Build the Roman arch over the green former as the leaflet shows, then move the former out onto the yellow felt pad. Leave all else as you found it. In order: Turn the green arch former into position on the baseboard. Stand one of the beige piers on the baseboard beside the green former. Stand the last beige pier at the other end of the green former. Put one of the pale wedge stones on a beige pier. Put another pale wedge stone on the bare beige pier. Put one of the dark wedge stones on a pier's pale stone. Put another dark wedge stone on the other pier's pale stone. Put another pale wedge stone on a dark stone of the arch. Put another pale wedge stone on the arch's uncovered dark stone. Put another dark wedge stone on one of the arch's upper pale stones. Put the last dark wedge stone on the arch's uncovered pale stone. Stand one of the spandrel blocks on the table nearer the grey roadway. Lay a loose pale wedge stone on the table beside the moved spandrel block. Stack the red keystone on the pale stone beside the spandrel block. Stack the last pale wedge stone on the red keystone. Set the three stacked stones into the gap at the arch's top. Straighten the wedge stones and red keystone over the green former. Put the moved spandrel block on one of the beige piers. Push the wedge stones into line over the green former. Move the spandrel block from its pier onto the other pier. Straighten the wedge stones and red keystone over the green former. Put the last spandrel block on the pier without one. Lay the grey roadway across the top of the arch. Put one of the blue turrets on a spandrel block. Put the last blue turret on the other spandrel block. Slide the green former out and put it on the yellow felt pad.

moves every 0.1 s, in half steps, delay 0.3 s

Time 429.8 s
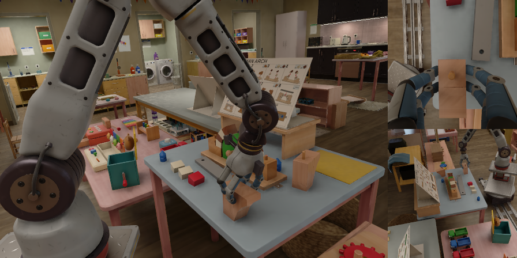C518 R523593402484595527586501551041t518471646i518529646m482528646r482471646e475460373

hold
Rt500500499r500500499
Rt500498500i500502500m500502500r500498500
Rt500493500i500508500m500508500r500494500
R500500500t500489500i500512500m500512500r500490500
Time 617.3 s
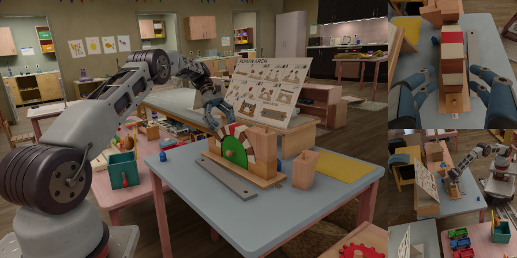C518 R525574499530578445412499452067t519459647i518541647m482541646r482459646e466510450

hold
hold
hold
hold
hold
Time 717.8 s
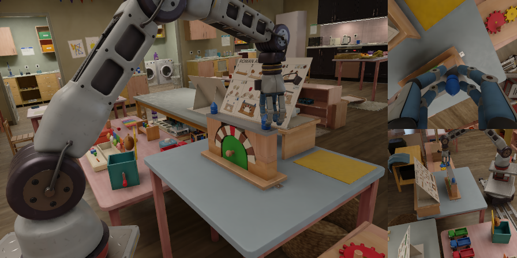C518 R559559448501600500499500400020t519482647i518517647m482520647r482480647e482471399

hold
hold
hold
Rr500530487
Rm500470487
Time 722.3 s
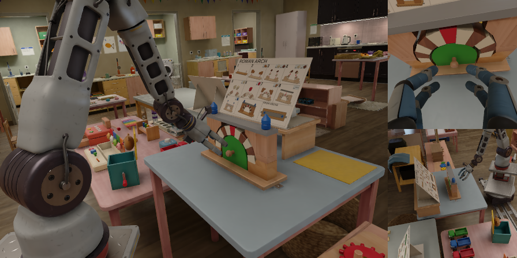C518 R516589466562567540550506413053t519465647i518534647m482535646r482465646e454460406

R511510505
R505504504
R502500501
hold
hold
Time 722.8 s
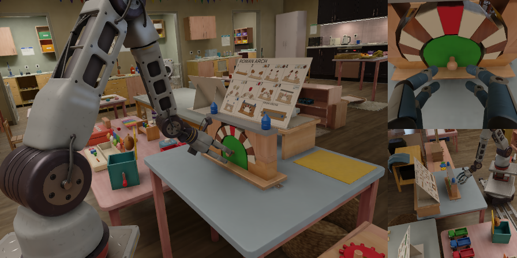C518 R519594468567564539550500414053t519465647i518534647m482535646r482465646e458466415

hold
hold
hold
hold
hold
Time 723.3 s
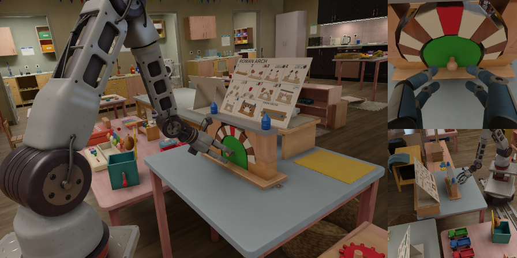C518 R519594468566564539550500414053t519465647i518534647m482535646r482465646e458466415

hold
hold
hold
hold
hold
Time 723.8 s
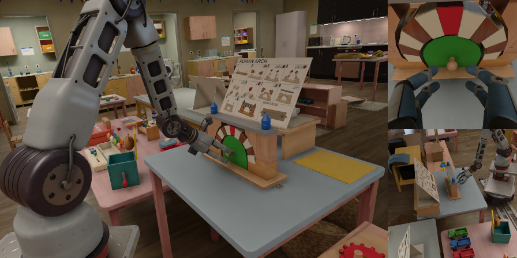C518 R519594468566564539550500414053t519465647i518534647m482535646r482465646e458466415

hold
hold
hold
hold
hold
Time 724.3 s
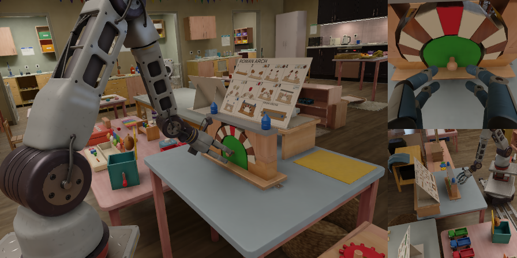C518 R519594468566564539550500414053t519465647i518534647m482535646r482465646e458466415

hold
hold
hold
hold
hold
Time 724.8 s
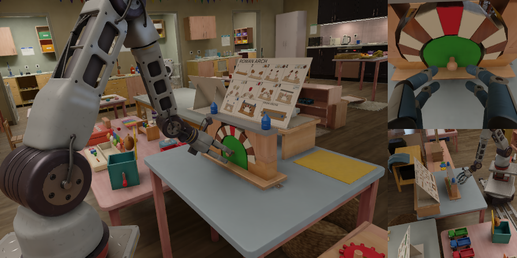C518 R519594468566564539550500414053t519465647i518534647m482535646r482465646e458466415

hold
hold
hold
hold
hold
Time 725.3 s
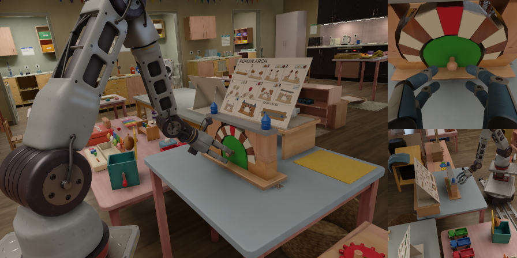C518 R519594468566564539550500414053t519465647i518534647m482535646r482465646e458466415

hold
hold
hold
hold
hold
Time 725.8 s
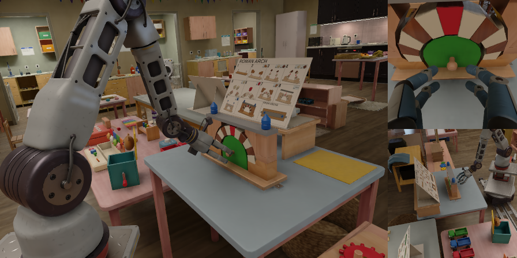C518 R519594468566564539550500414053t519465647i518534647m482535646r482465646e458466415

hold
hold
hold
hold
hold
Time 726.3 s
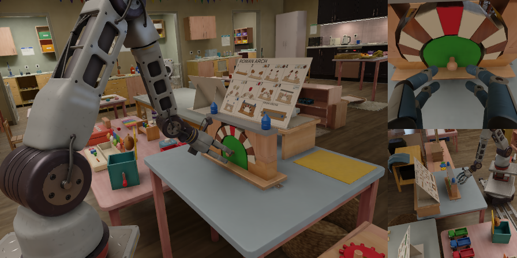C518 R519594468566564539550500414053t519465647i518534647m482535646r482465646e458466415

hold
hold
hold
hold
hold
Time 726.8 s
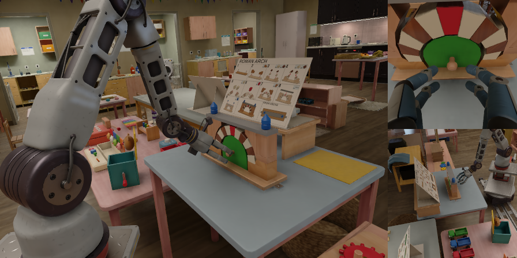C518 R519594468566564539550500414053t519465647i518534647m482535646r482465646e458466415

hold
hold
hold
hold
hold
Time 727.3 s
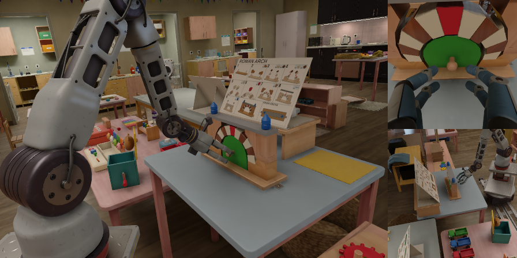C518 R519594468566564539550500414053t519465647i518534647m482535646r482465646e458466415

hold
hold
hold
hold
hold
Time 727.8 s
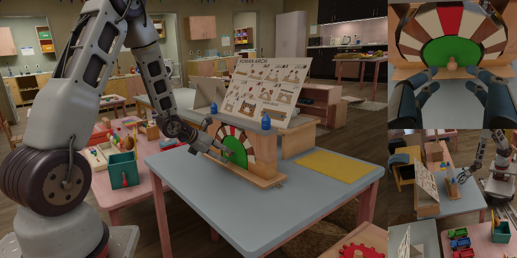C518 R519594468566564539550500414053t519465647i518534647m482535646r482465646e458466415

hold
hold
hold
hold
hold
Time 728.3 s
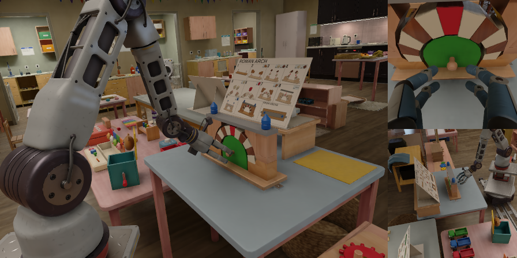C518 R519594468566564539550500414053t519465647i518534647m482535646r482465646e458466415

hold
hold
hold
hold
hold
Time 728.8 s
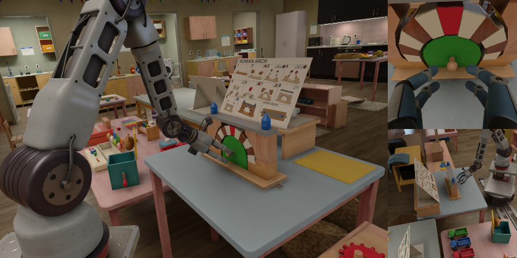C518 R519594468566564539550500414053t519465647i518534647m482535646r482465646e458466415

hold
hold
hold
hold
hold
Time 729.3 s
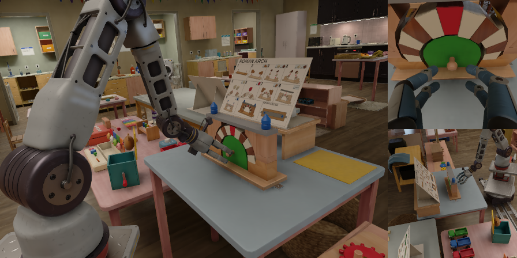C518 R519594468566564539550500414053t519465647i518534647m482535646r482465646e458466415

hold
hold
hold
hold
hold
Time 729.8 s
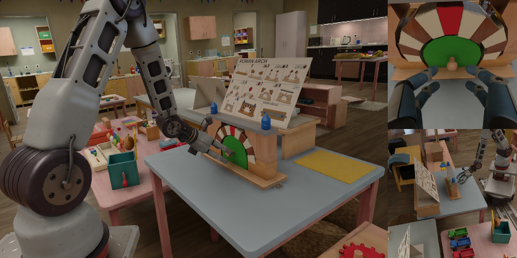C518 R519594468566564539550500414053t519465647i518534647m482535646r482465646e458466415

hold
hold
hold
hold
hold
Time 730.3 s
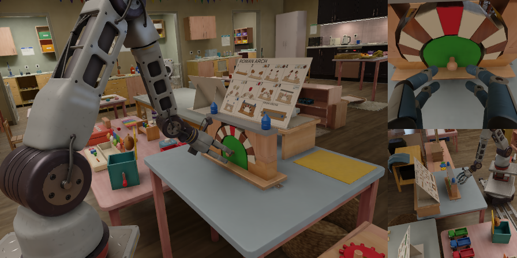C518 R519594468566564539550500414053t519465647i518534647m482535646r482465646e458466415

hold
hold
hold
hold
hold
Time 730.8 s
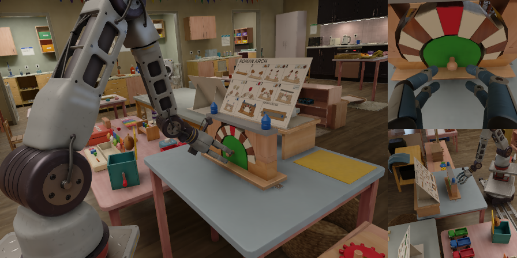C518 R519594468566564539550500414053t519465647i518534647m482535646r482465646e458466415

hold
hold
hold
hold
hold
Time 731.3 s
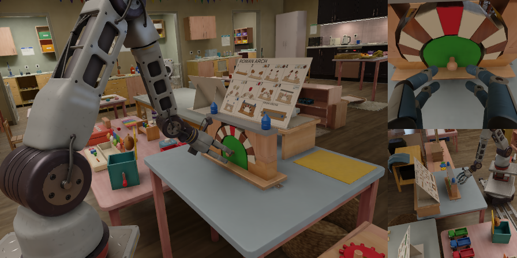C518 R519594468566564539550500414053t519465647i518534647m482535646r482465646e458466415

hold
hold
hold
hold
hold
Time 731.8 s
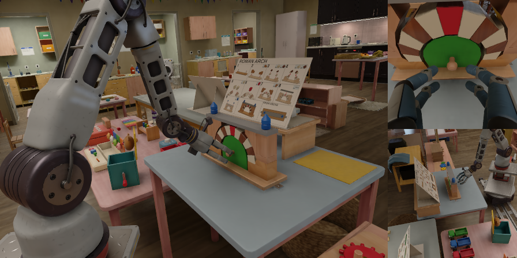C518 R519594468566564539550500414053t519465647i518534647m482535646r482465646e458466415

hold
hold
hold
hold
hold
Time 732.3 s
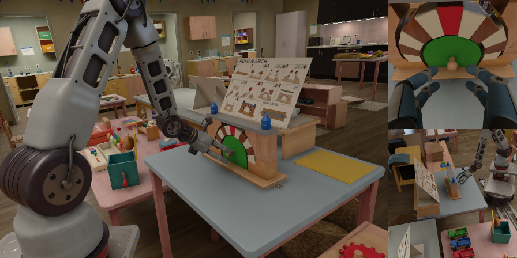C518 R519594468566564539550500414053t519465647i518534647m482535646r482465646e458466415

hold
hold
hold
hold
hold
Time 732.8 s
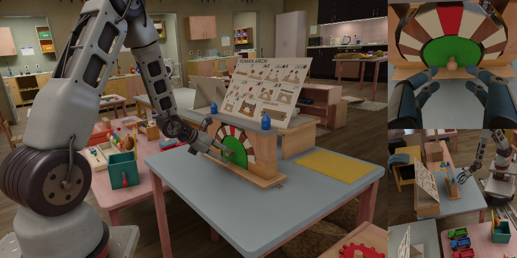C518 R519594468566564539550500414053t519465647i518534647m482535646r482465646e458466415

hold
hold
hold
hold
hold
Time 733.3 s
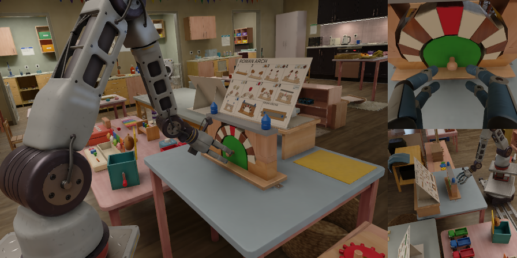C518 R519594468566564539550500414053t519465647i518534647m482535646r482465646e458466415

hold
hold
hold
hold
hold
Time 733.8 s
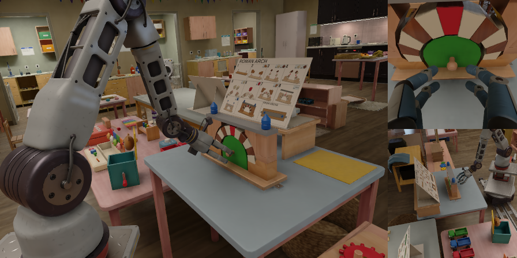C518 R519594468566564539550500414053t519465647i518534647m482535646r482465646e458466415

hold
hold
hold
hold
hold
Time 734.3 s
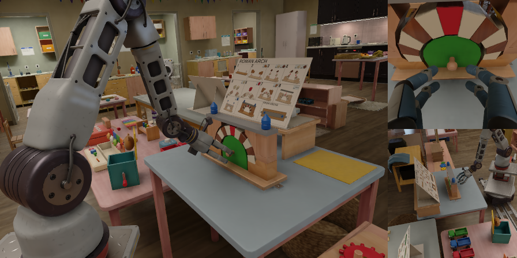C518 R519594468566564539550500414053t519465647i518534647m482535646r482465646e458466415

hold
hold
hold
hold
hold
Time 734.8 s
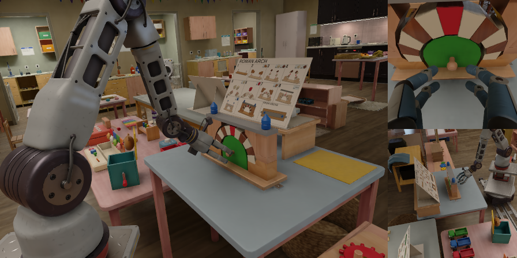C518 R519594468566564539550500414053t519465647i518534647m482535646r482465646e458466415

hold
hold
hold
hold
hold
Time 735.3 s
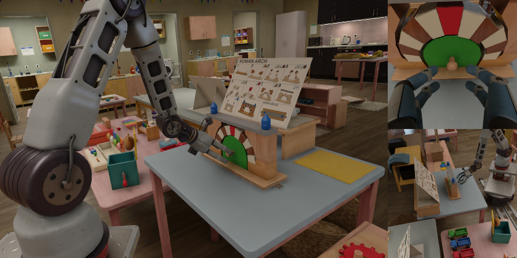C518 R519594468566564539550500414053t519465647i518534647m482535646r482465646e458466415

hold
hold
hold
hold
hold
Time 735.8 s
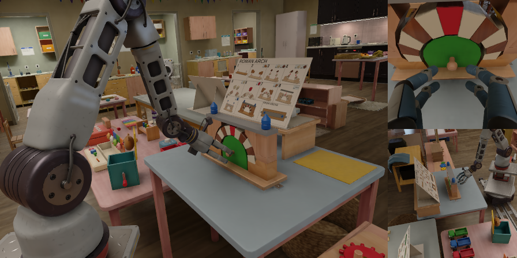C518 R519594468566564539550500414053t519465647i518534647m482535646r482465646e458466415

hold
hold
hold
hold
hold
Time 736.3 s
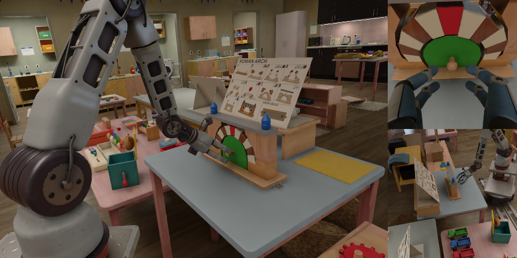C518 R519594468566564539550500414053t519465647i518534647m482535646r482465646e458466415

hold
R511510505t500501500i500499500m500499500
R521520513t500504500i500496500m500496500r500504500
R527526514t500508500i500492500m500493500r500507500
R527524514t500510500i500490500m500490500r500510500
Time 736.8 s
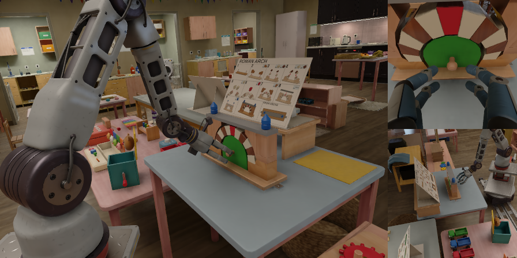C518 R519594469566564539550500414053t519465647i518534647m482535646r482465646e458467415

R523522513t500511500i500488500m500489500r500511500
R517516512t500511500i500488500m500488500r500511500
R510510507t500505500i500494500m500489500r500511500
R507506504t500505500i500494500m500495500r500504500
Rt500504500m500496500r500504500
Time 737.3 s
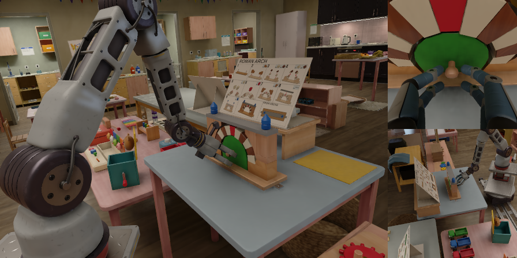C518 R525600472566564539550500413025t519480647i518521647m482522647r482478646e464472420

Rt500506498i500491497m500493498r500507498
R495500496t500512495i500483493m500484493r500516494
R490500493t500501500i500501500m500500501r500500501
R484500491t500499501i500502501m500505502
R479500487t500498501i500502501
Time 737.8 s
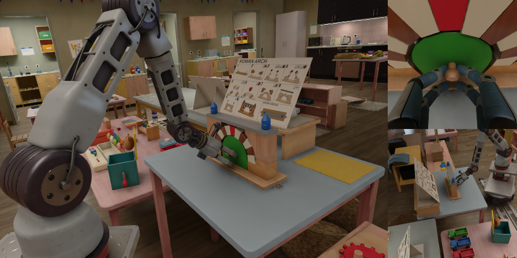C518 R526601473566564539550500413010t519487646i518512646m482509644r482490644e465473420

R473500486
R470500482r500499500
R470500482
R472500483
R477500487t500501500
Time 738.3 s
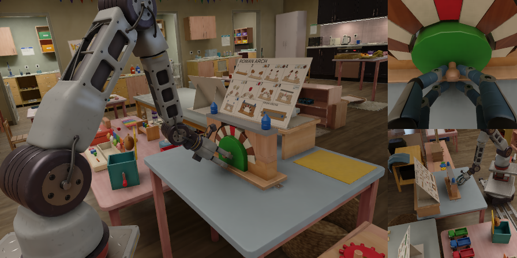C518 R520601469566564539550500414014t519485647i518515647m482514646r482486647e462471420

R484500491
R491500495i500499500
hold
hold
Ri500498499
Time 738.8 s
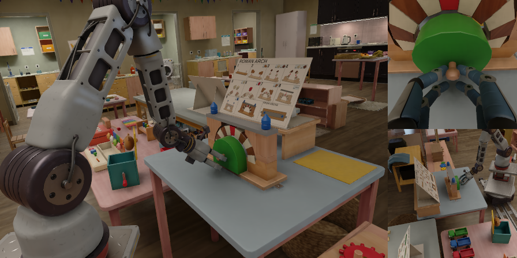C518 R515601466566564539550500414014t519485647i518515647m482514646r482486647e460470420

hold
hold
Rt500498501i500502501m500503501r500498501
Rt500479504i500521504m500521504r500479504
Rt500448501i500553501m500553501r500447501
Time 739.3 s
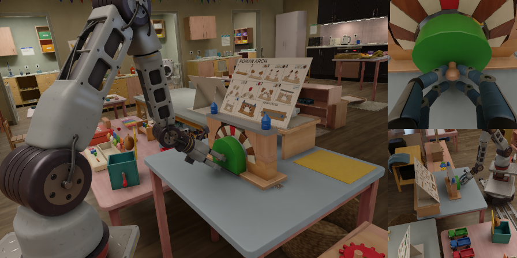C518 R515601466566564539550500414013t519485647i518515647m482514646r482486647e460470420

Rt500432489i500572488m500574488r500426487
Rt500440478i500566477m500566477r500434477
Rt500465480m500540479r500460479
Rt500483487
Rt500491492
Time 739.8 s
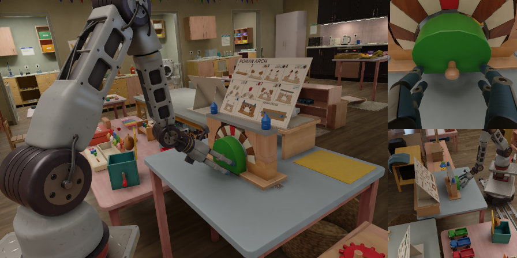C518 R515601466566564539550500414126t519416640i518584641m482585641r482415641e460470420

Rt500492493
Rt500498497
Rt500499499
hold
hold
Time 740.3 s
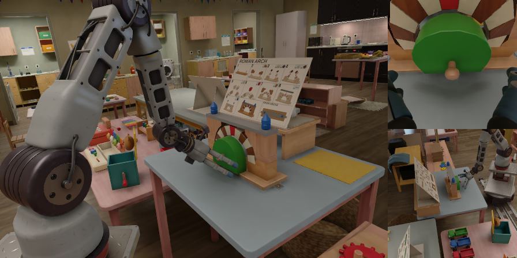C518 R515601466566564539550500414126t519400627i518601630m482601629r482398629e460470420

hold
hold
hold
hold
hold
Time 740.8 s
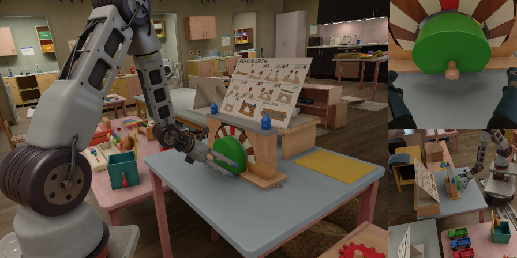C518 R515601466566564539550500414126t519399627i518601630m482601629r482398629e460470420

hold
hold
hold
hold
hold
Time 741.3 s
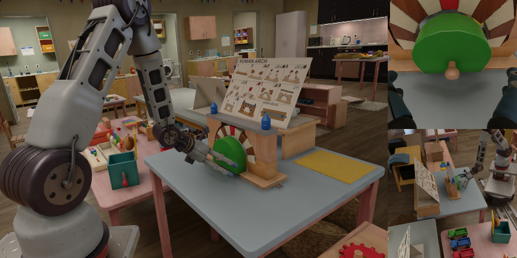C518 R515601466566564539550500414126t519399627i518601630m482601629r482398629e460470420

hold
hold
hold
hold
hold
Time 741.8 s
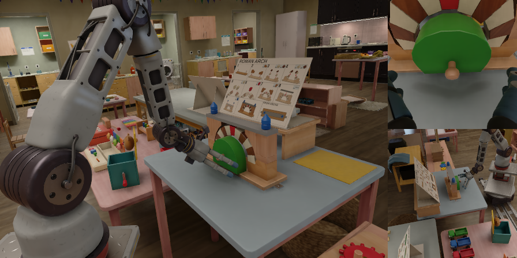C518 R515601466566564539550500414126t519399627i518601630m482601629r482398629e460470420

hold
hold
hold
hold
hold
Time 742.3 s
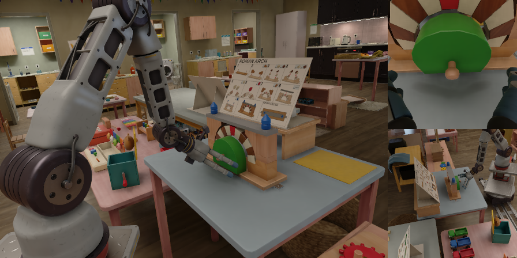C518 R515601466566564539550500414126t519399627i518601630m482601629r482398629e460470420

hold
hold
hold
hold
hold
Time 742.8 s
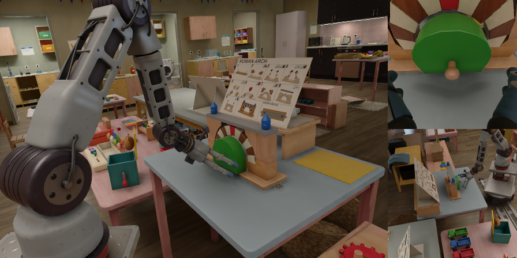C518 R515601466566564539550500414126t519399627i518601630m482601629r482398629e460470420

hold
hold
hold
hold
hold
